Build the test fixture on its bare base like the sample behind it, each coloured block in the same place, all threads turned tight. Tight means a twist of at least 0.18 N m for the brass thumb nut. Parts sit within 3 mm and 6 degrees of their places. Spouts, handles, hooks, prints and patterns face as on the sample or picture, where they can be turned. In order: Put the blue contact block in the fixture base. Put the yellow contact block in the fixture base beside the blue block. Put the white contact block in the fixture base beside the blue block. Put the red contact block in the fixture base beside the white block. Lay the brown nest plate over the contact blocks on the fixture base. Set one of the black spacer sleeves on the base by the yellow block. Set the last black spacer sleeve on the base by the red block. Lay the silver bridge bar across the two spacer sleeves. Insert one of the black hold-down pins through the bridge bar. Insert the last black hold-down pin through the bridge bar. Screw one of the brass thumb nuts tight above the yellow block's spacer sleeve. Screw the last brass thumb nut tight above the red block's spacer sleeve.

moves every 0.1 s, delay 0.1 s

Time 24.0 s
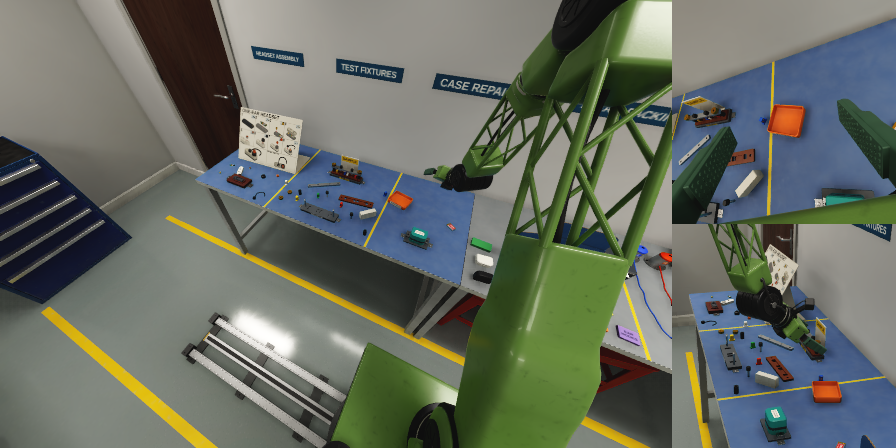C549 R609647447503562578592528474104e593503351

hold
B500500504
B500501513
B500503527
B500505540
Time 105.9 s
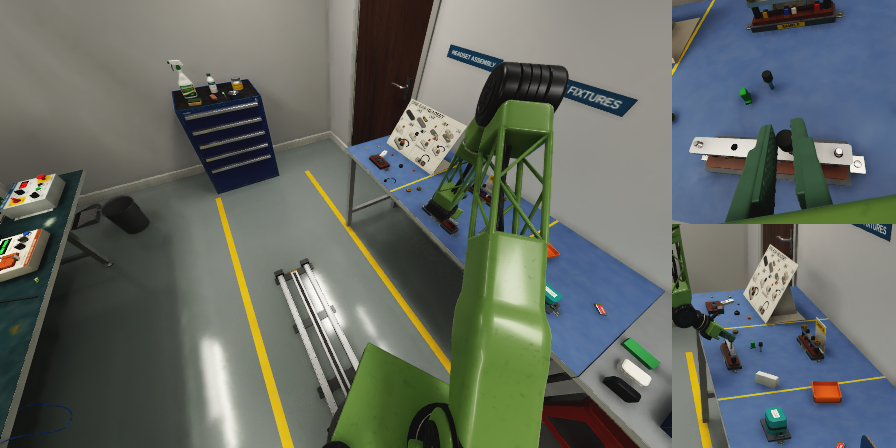C549 R644697448558560555568499427015e599547385

R500506500
R500505500
R500505500
R500506500
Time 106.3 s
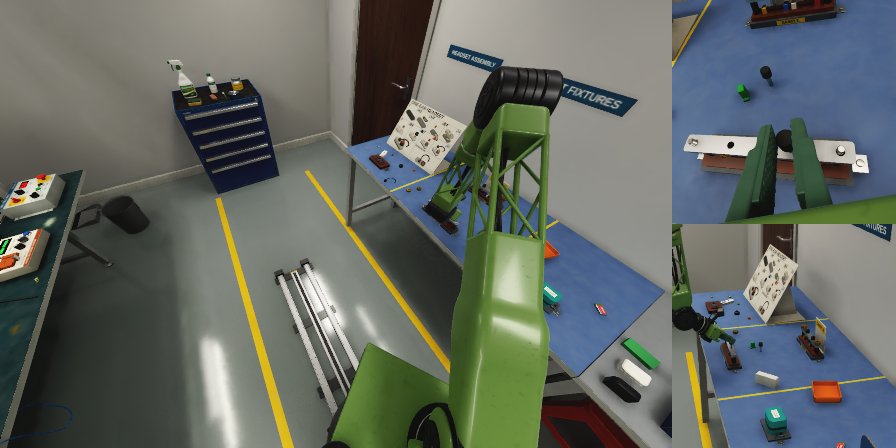C549 R644699448558560555569499427015e599549387

R500506500
R500506500
R500506499
R500506500
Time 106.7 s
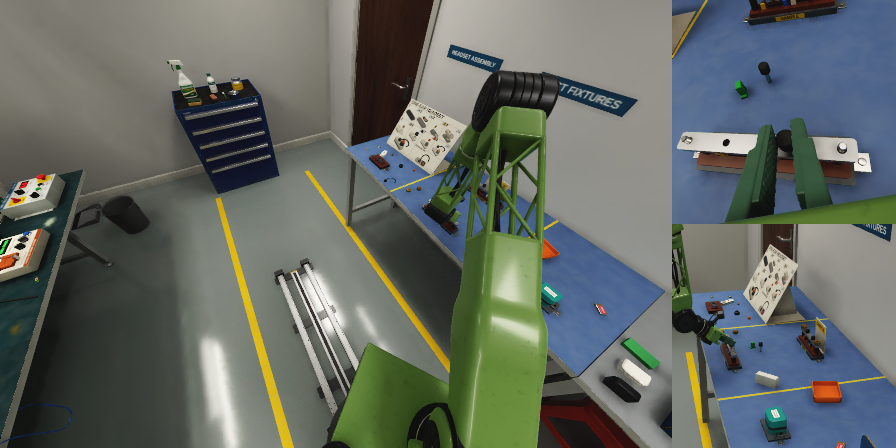C548 R644702448558560555569499427015e600551388

R500505500
R500503500
hold
R500500500
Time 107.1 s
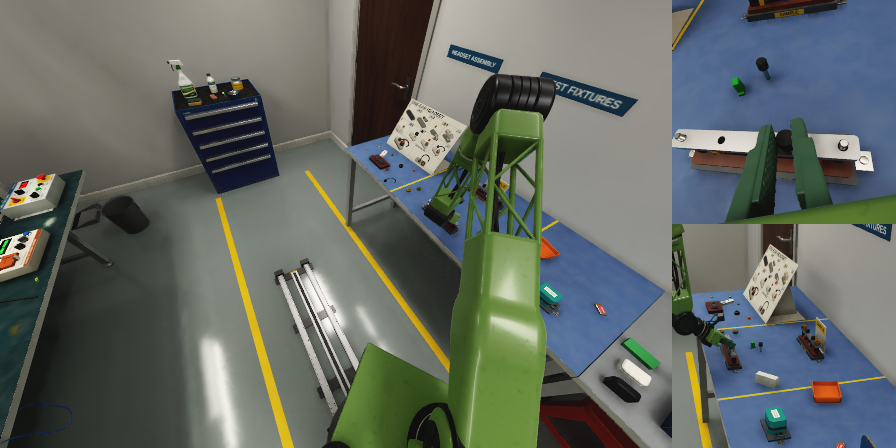C549 R644704448558560555568499427015e600553389

hold
R500500500500500500510
R500500500500500500507
hold
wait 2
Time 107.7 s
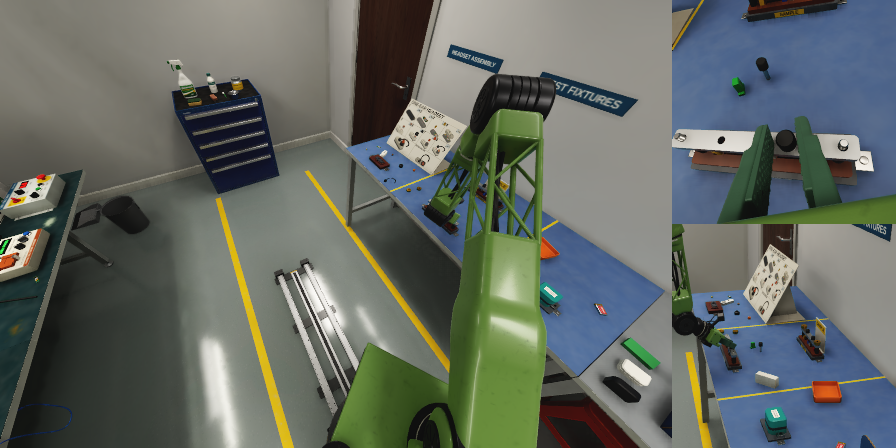C549 R644704448558560555568499427023e600553389

hold
R500490500
R501481502500501500500
R509478514501504499500
R517484528501508499510
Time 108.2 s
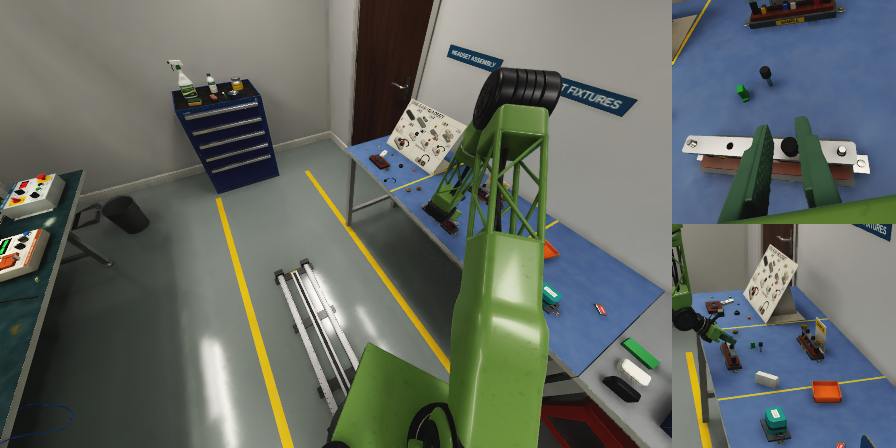C548 R644698449559560554568500426023e600550387

R524495538501511498500
R526504540502512498500
R525515536502511498500
R522519529502509498500
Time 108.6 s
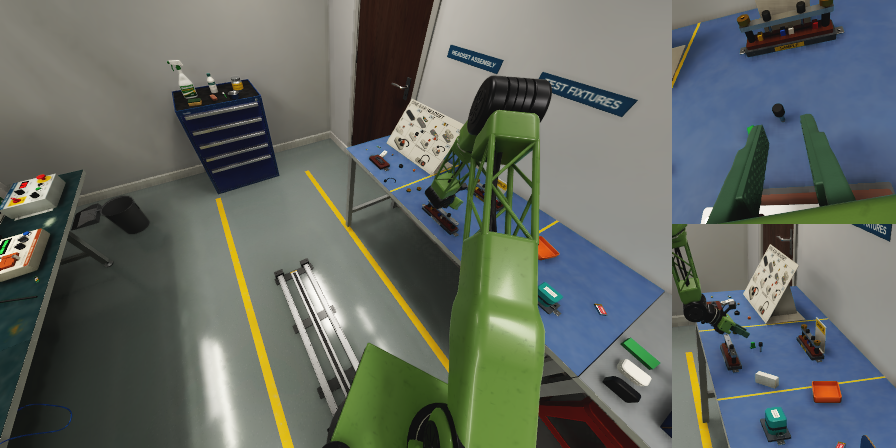C549 R655697465568557545555500417033e599554389

R516519519501507498500
R511517511501504498500
R506510504501502499500
hold
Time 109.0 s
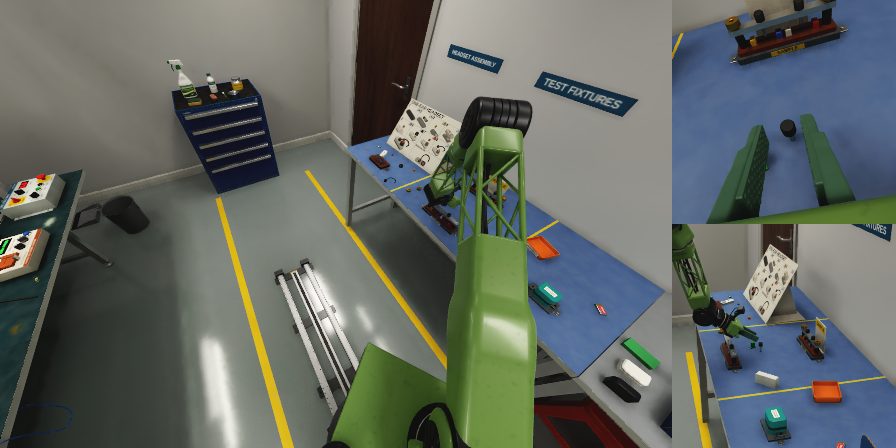C549 R661705472574555540547500412033e601567395

R500500500
hold
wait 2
R505506503500500500495
R510512505500500500492
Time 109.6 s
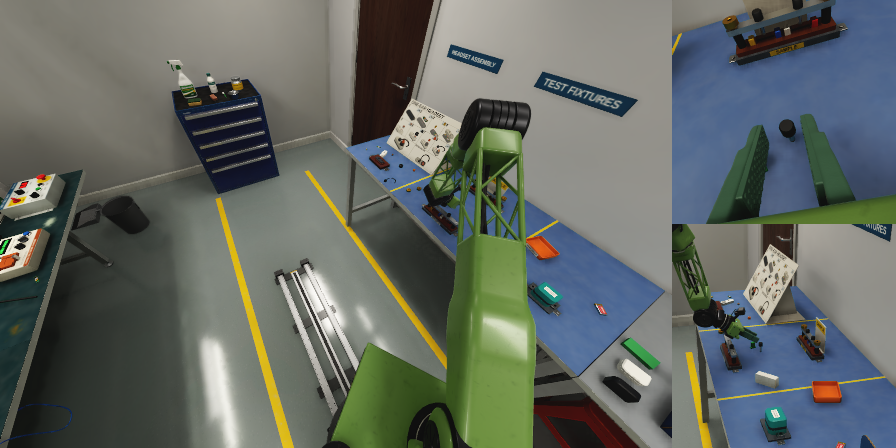C549 R661705472574555540547500412033e601568396

R511514506
R509511504
R506507503
R504505502
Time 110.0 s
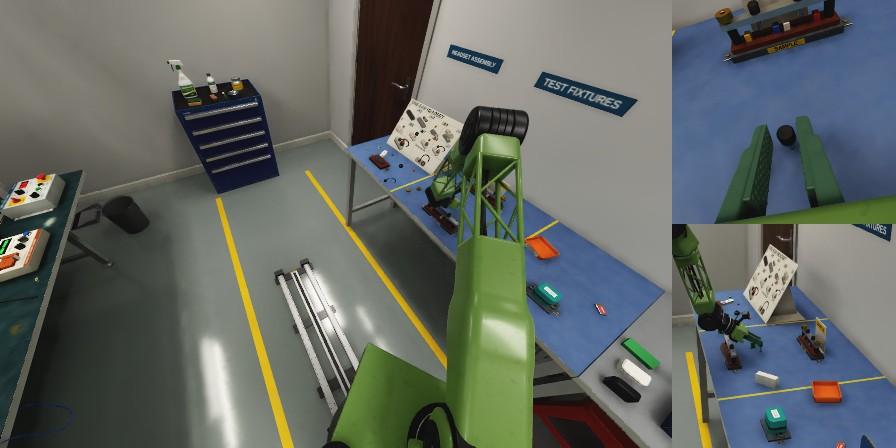C549 R665710474574555539547500412025e604573397

R502502501
hold
R500500500500500500476
hold
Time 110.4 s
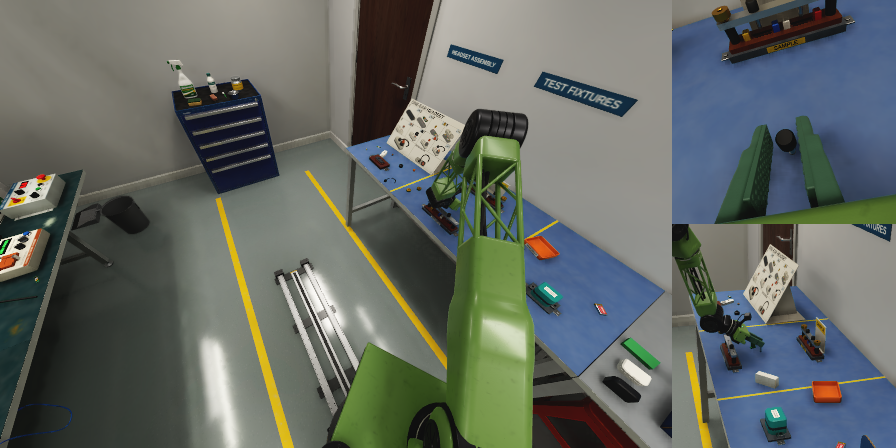C549 R666711475574555539547500412025e605575397

hold
hold
hold
hold
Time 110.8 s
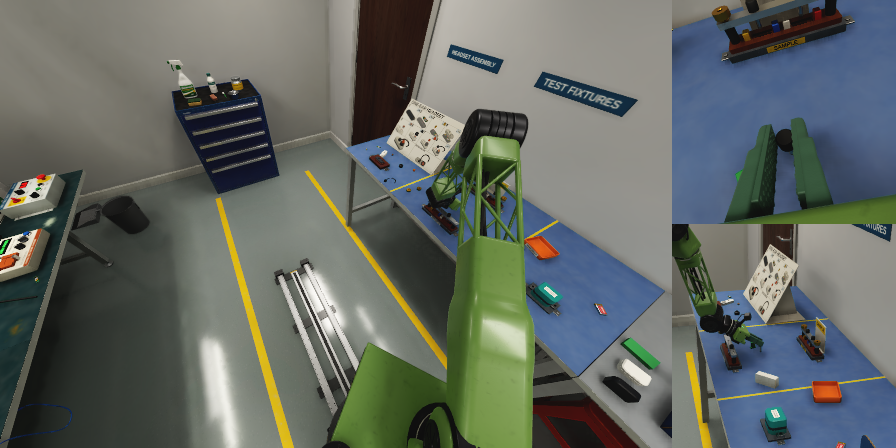C549 R666711475574555539547500412016e605575397

hold
hold
R498490499
R494479498
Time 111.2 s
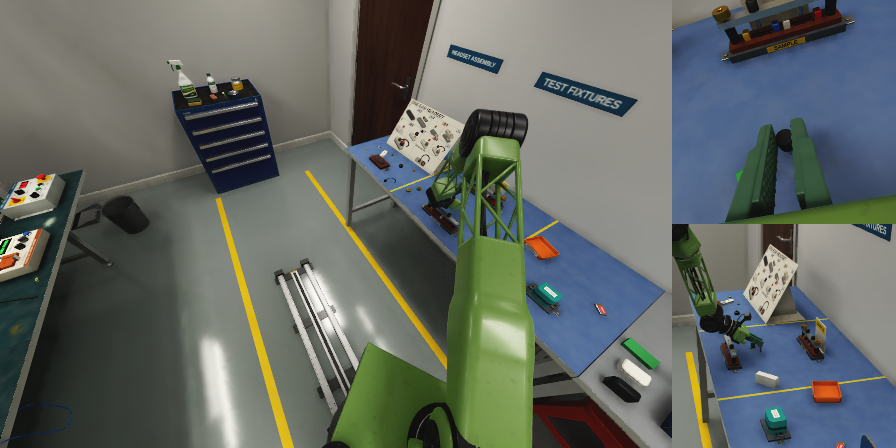C549 R666711475574555539547500412015e605575397

R482470493
R469470488
R460472484
R457477482
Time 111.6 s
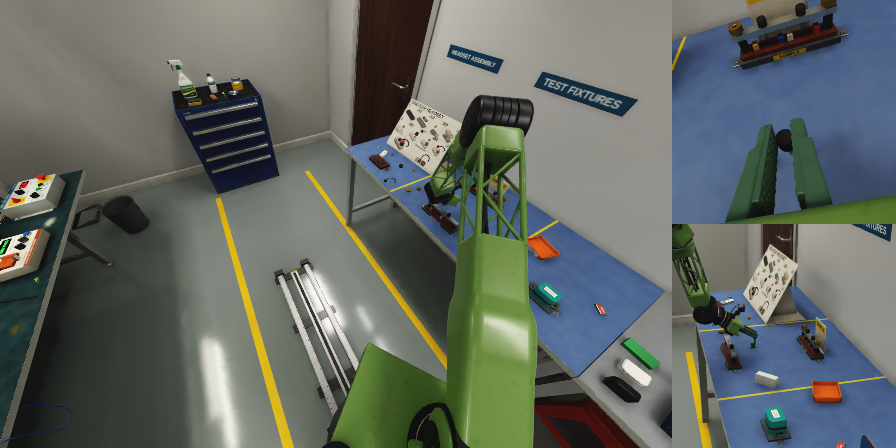C549 R659700472574555540547501412015e599564394

R458484482
R461490485
R471499489
R482506492
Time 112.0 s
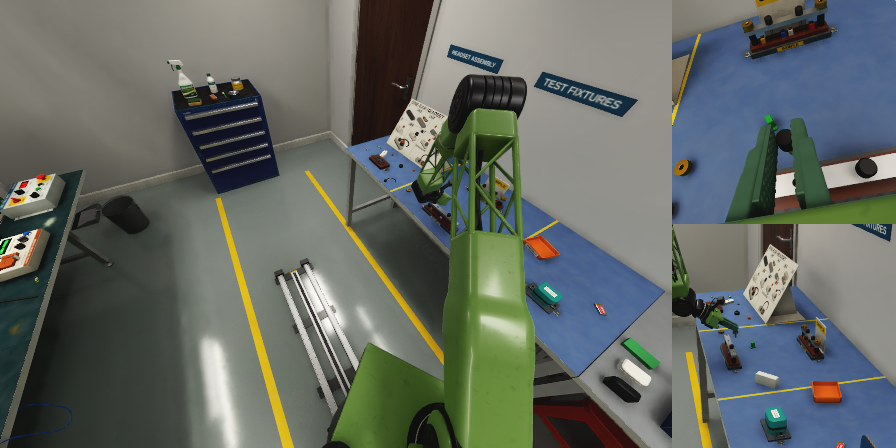C548 R641693465574555540547500412015e586553392

R492506496
R497502499
hold
hold
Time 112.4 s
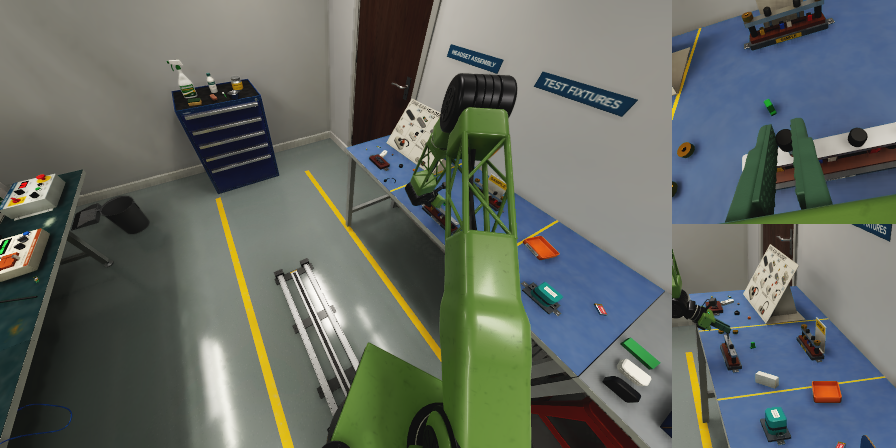C549 R636694463574555539547500412015e583553393

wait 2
R500501500499500500500
R500504501
R500505501499500501500
R501506501
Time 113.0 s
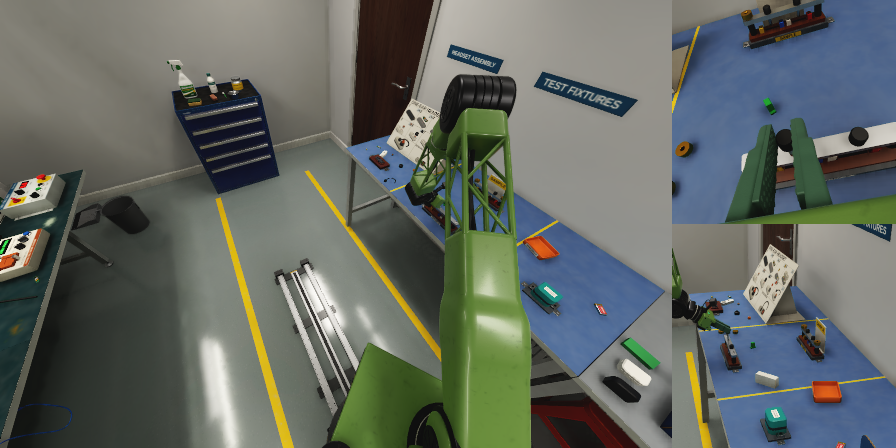C548 R636695463574555539547499412015e583554393

R501505500
R500506500
R499506500
R500506500
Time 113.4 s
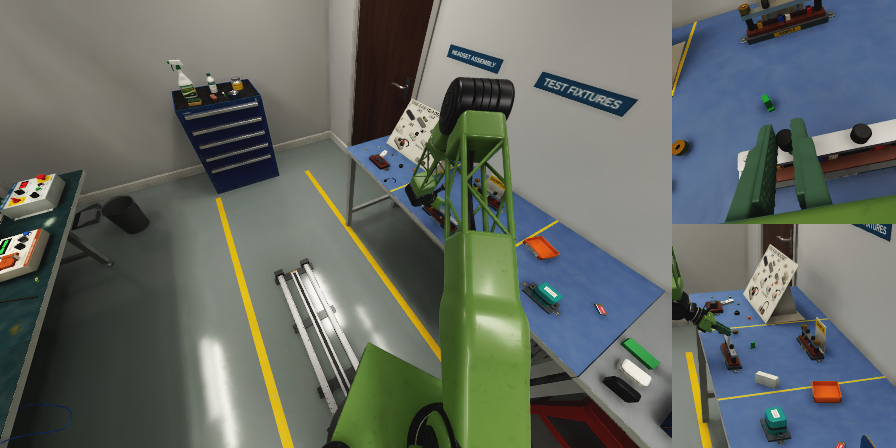C549 R636698463573556539547499412015e583556394

R500506500
R500506500
R500505500
R500505500
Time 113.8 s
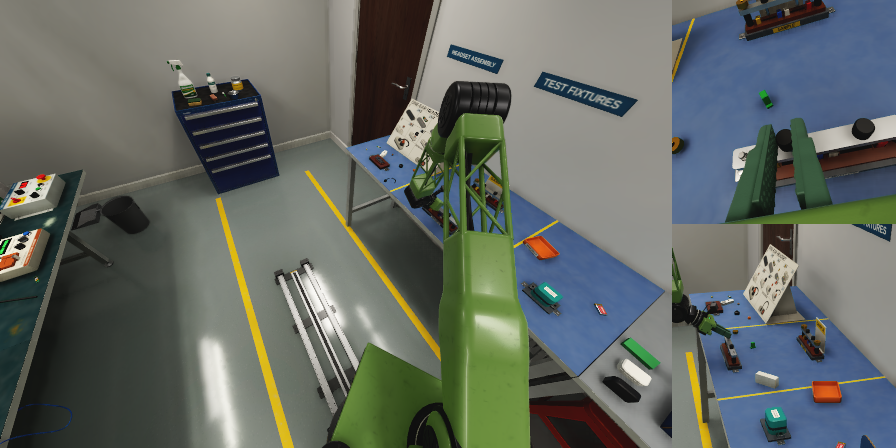C549 R636700463573556539547499412015e583558395

R500506500
R500506500
R500506500
R500504500
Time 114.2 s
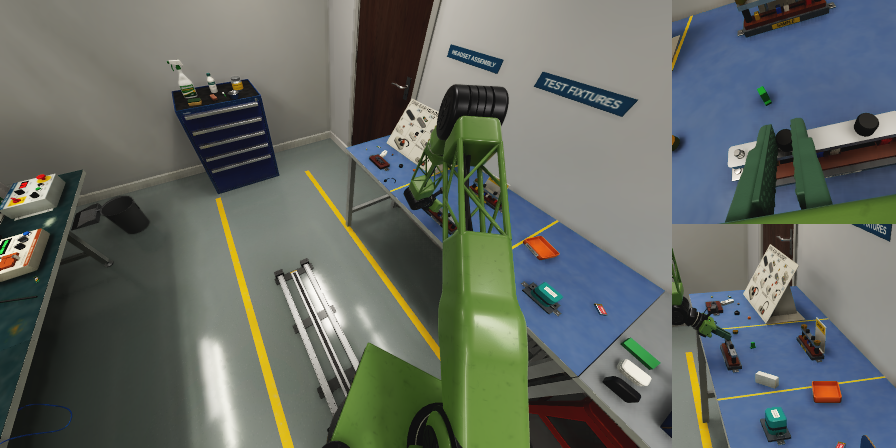C549 R636703463573556539547499412015e583560396

hold
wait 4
R500501500
hold
hold
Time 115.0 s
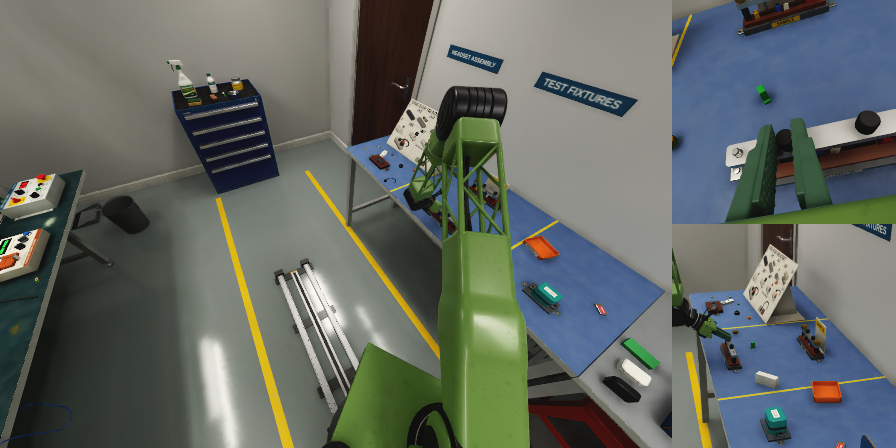C549 R636704463573556539547499412015e583561396

R500501500500500500510
R500501500500500500507
hold
hold
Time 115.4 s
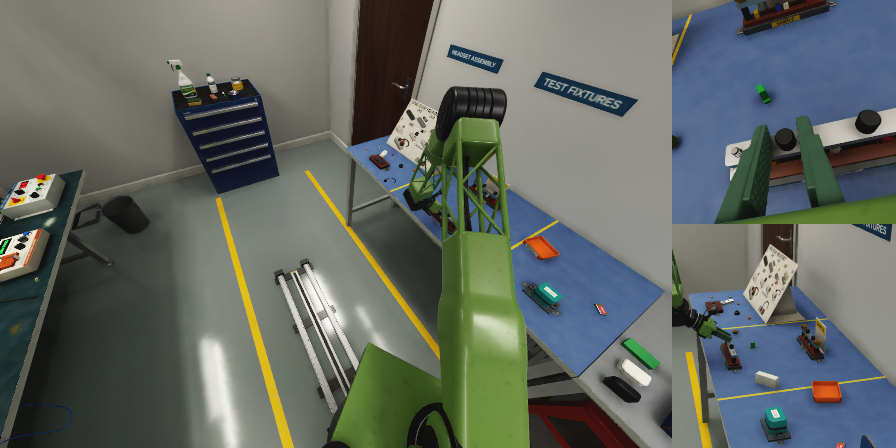C549 R636704463573556539547499412022e583561396

hold
hold
R500489500
R498480502499500501500
R491482514496500507500
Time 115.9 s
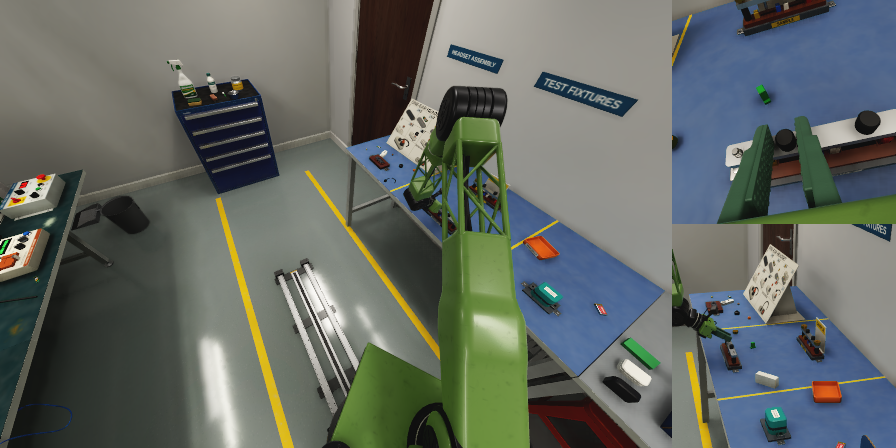C549 R636702463573556539547499412022e583560395

R484491527493500513520
R483498529492500515500
R485502524493500513500
R487504521494500512500
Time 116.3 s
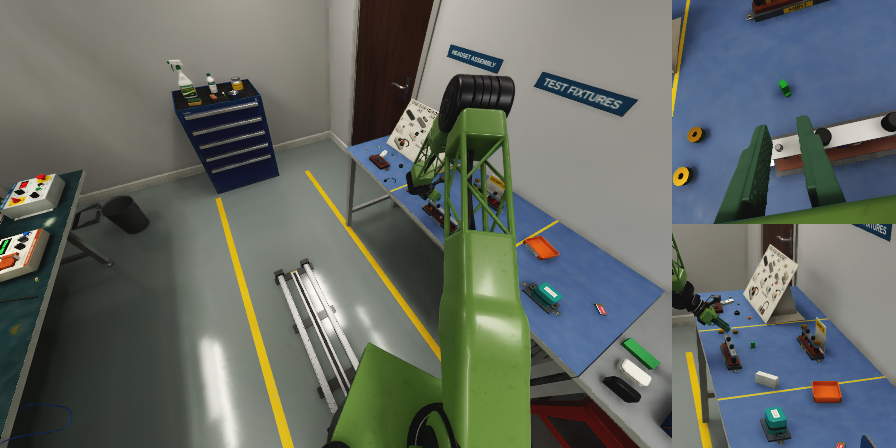C549 R631697472564569533547499412031e582554393

R487505520494500512500
R487504520495500512500
R487506519495500511500
R488507519495500511500
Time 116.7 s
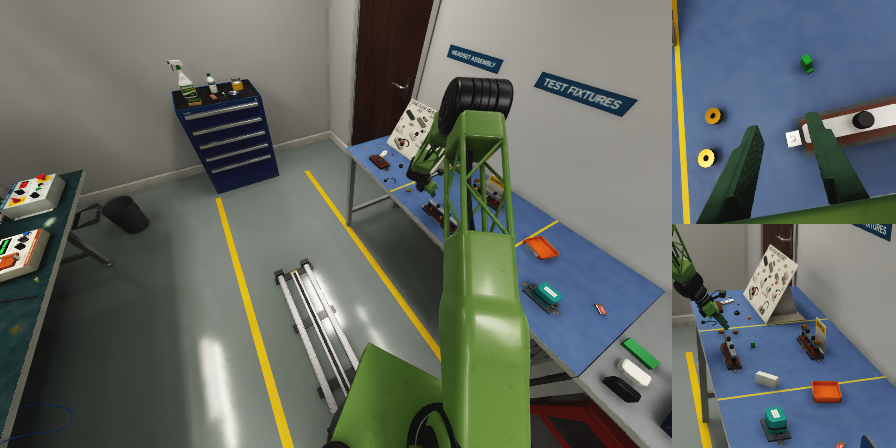C548 R625699480551582526547499412042e583556394

R488506519494500511500
R488505519494500511500
R486507519494500512500
R485509521494500513500
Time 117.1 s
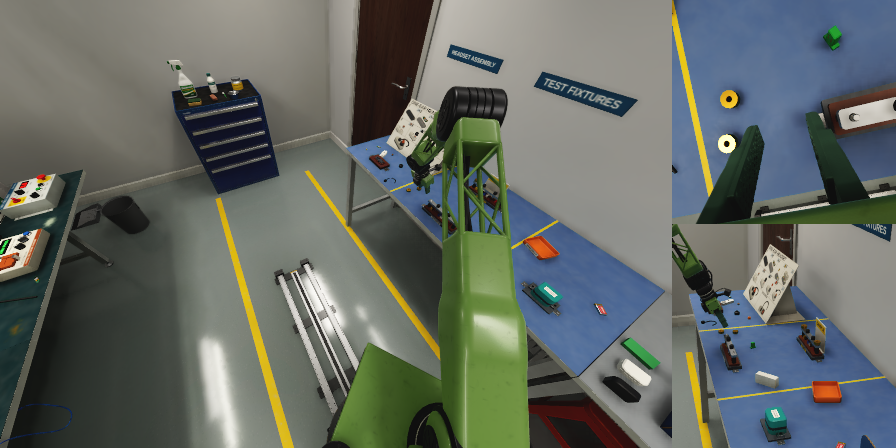C549 R620702489537591519547499412042e584562397

R485510523494500513500
R484511523494499514500
R483512524493500515500
R483514525492500516500
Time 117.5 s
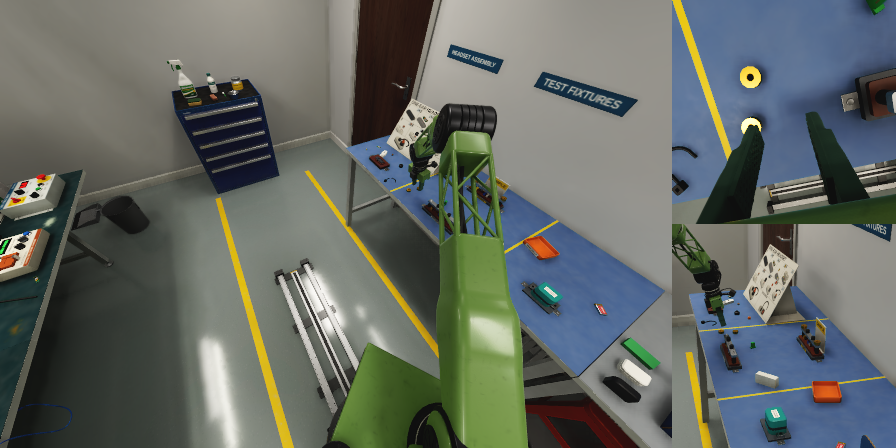C549 R613706498519598509547499412042e586574401

R486517520494500513500
R492515513497500508500
R496508506499500504500
hold
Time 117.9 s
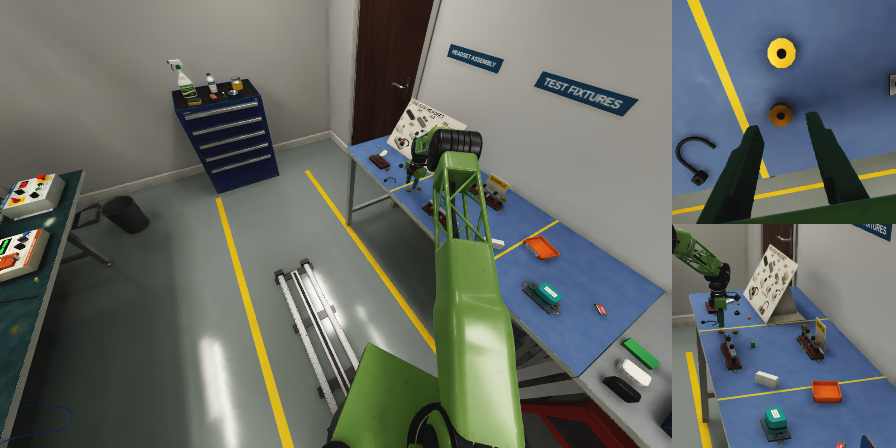C549 R607712507501600501547500412042e589593406

hold
R500499499500500500500
R500501500500500500495
R501508500
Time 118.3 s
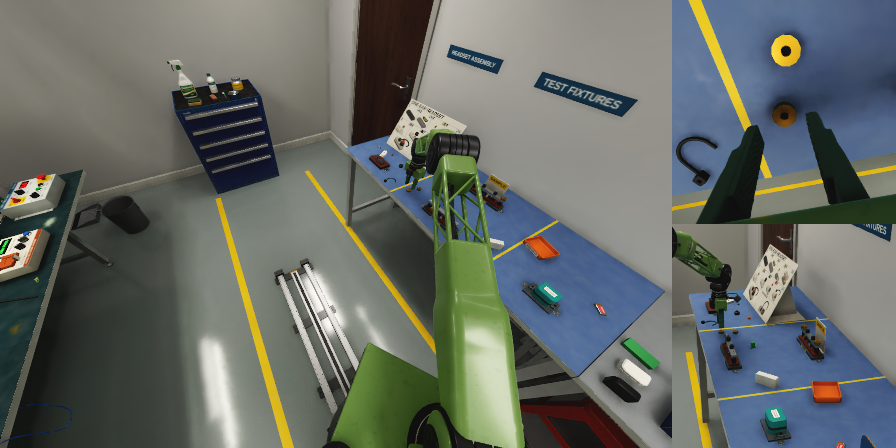C548 R607713507500600500547500412042e589595406

R501516500500500500494
R501521500
R500518500
R500511500
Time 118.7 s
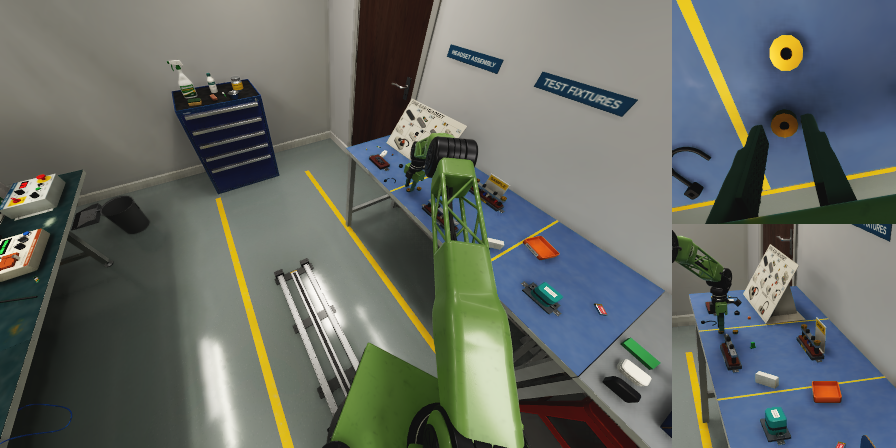C549 R607718507500600500547500412033e590600407

R500507500
R500505500
hold
hold
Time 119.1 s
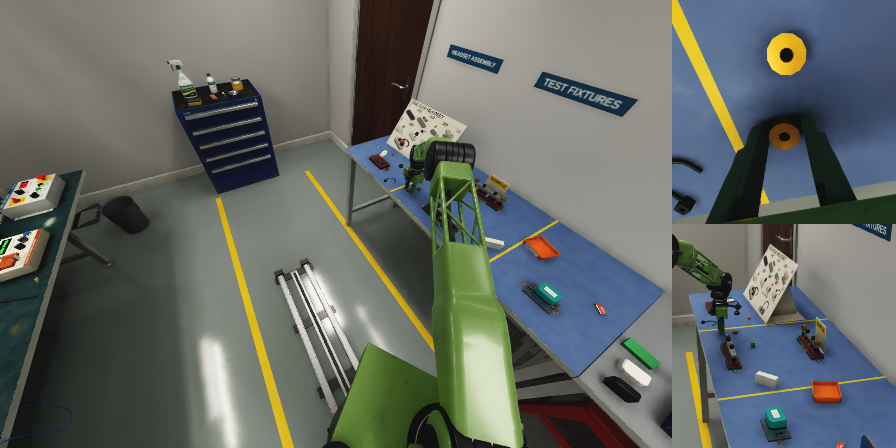C549 R607722507500600500547500412033e590602408

R500499500500500500467
hold
hold
hold
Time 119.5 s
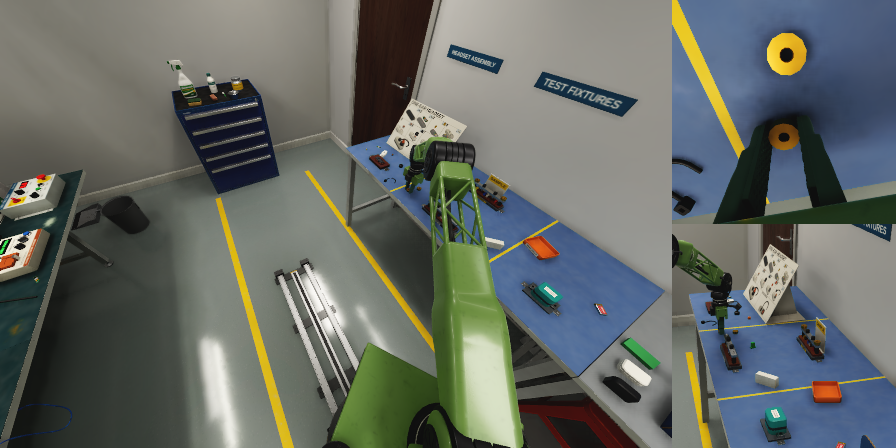C549 R607722507500600500547500412026e590602408

hold
hold
hold
hold
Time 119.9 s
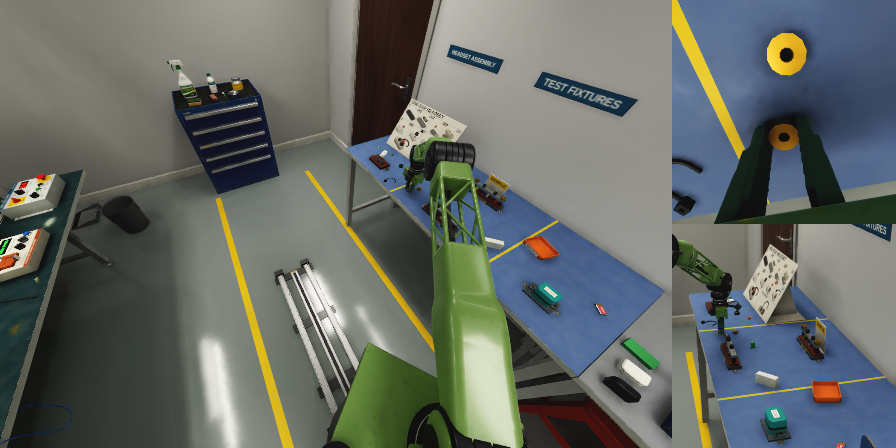C549 R607722507500600500547500412025e590602408

R501490498500499500500
R503480495500498500500
R508473484500492500500
R514473473500486500500
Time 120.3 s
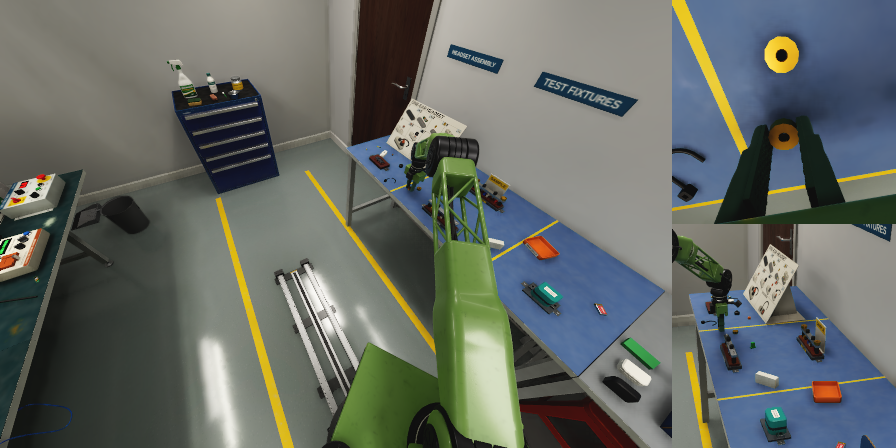C548 R608717505500600500550500413025e590598407

R519473464500483500500
R520476461499482500500
R521480459499482500500
R522483459499482500500
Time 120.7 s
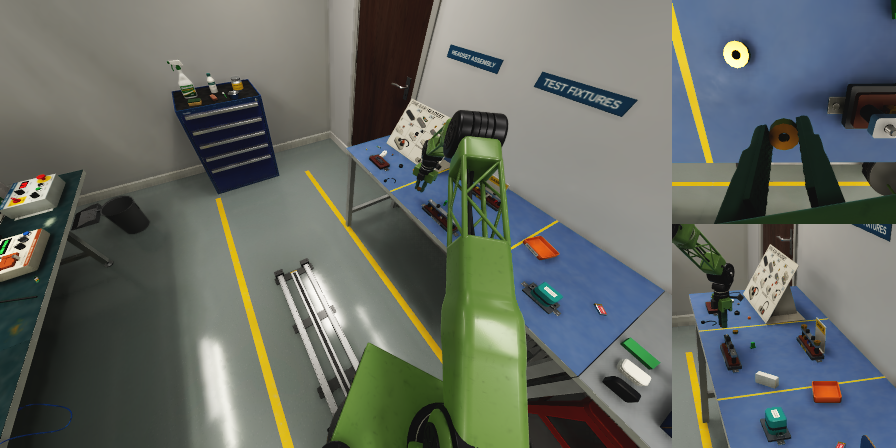C548 R616706490500600500570500429025e595577400

R521487461499483500500
R518493465499485500500
R513501474499489500500
R509504483500494500500
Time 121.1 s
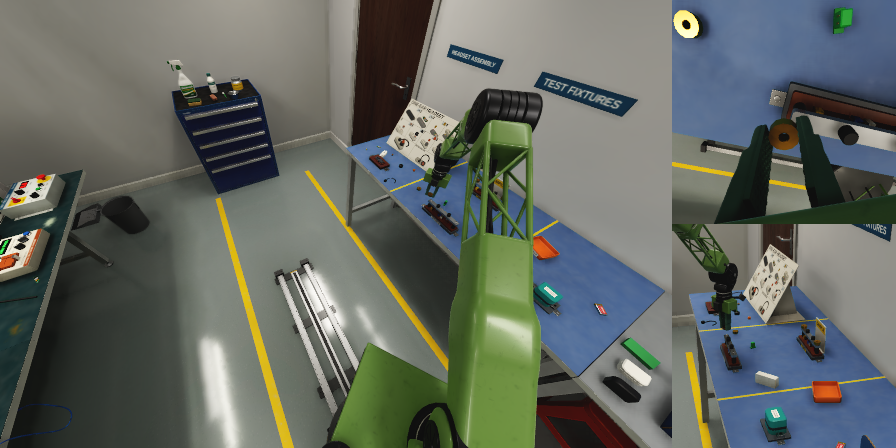C549 R624702474500600500585500447025e601561393

R505506492500497500500
hold
hold
hold
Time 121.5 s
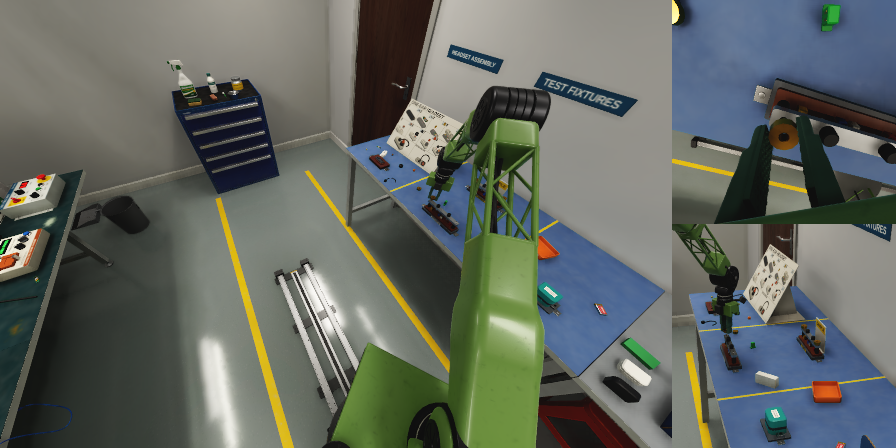C549 R626703471500600500587500451025e604560391

hold
R500502501
R500504501
R500505501
R500505500
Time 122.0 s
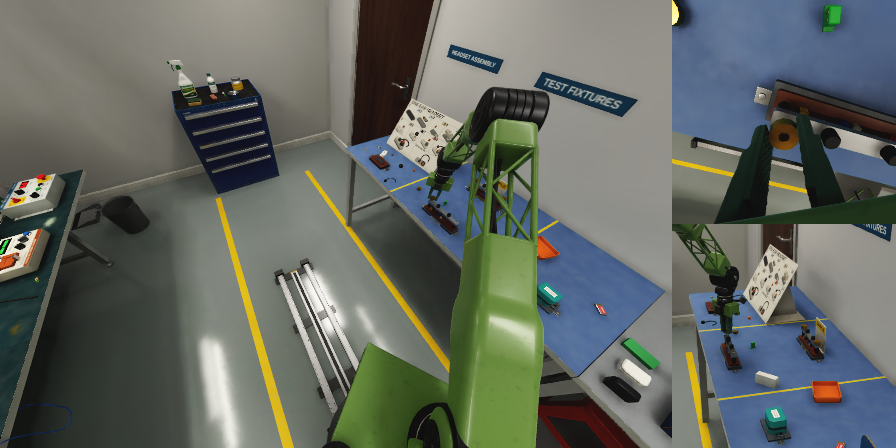C549 R626704471500600500587500451025e604560391

R500505500
hold
hold
R500500501
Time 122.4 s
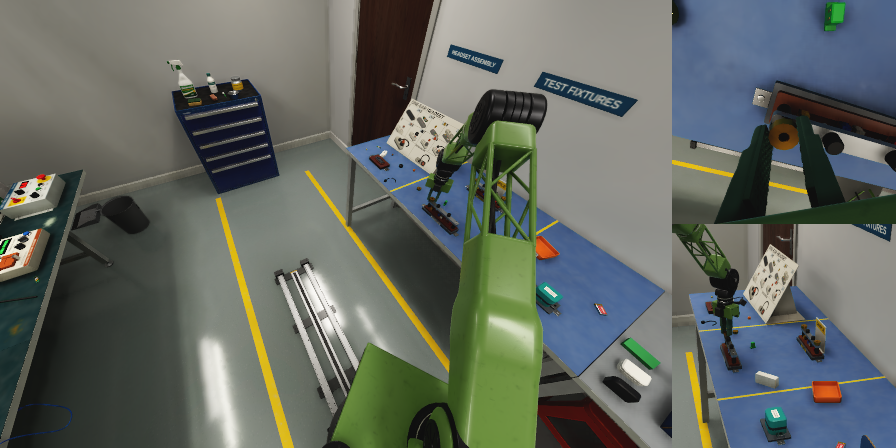C549 R626706471500600500587500451025e604562392

hold
R500500501500503500507
R500500501500517500500
R500500501500533500500
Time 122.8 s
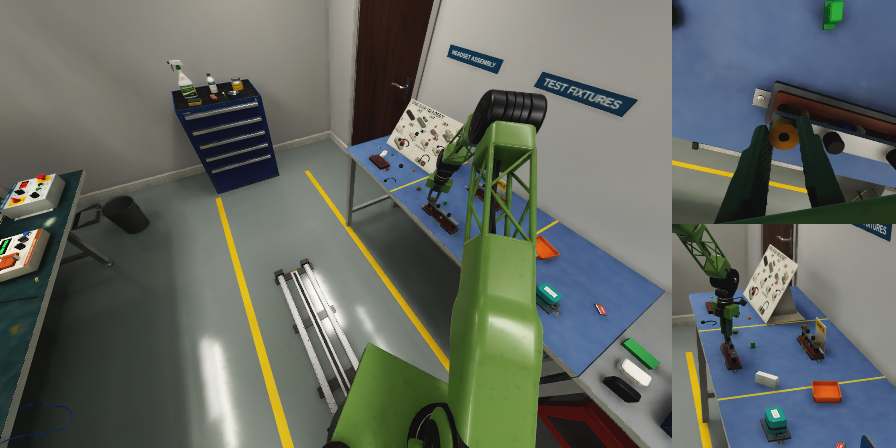C548 R626706471500600500585500447025e604562392

R500500501500540500500
R500500501500542500500
R500500501500542500500
R500500501500542500500
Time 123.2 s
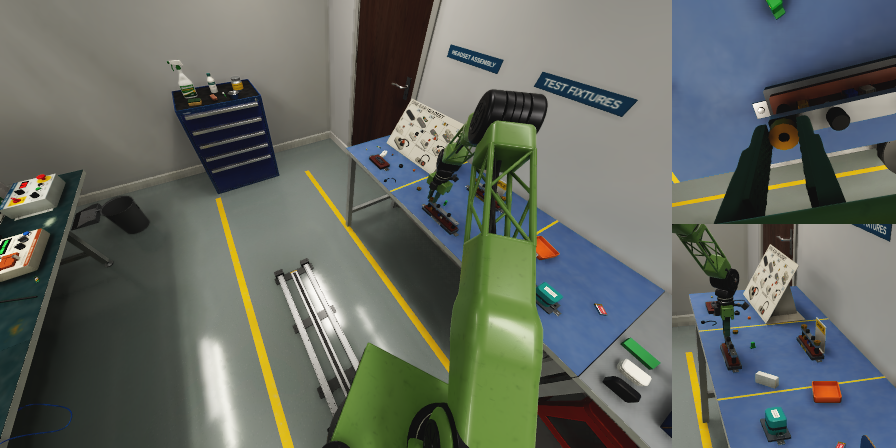C548 R626706471500600500541500409025e604562392

R500500501500542500500
R499500501500542500500
R499500501500542500500
R500500501500542500500
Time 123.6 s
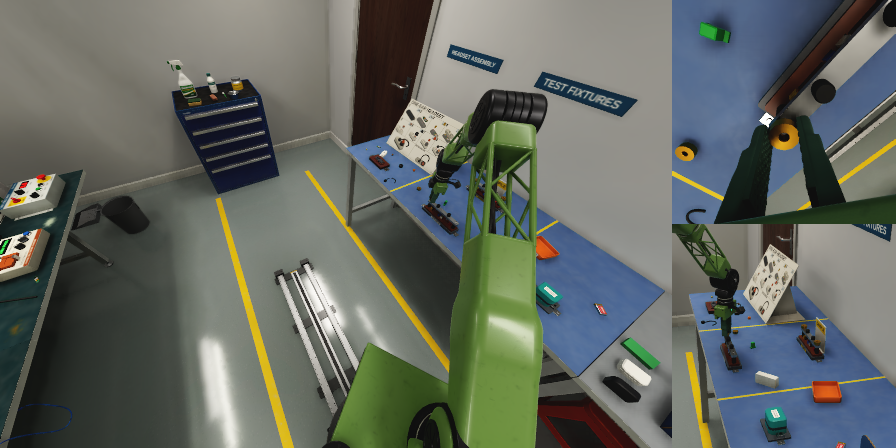C548 R626706471500600500481500402025e604562392

R500500501500542500500
R500500501500542500500
R499500502500542500500
R499500502500542500500
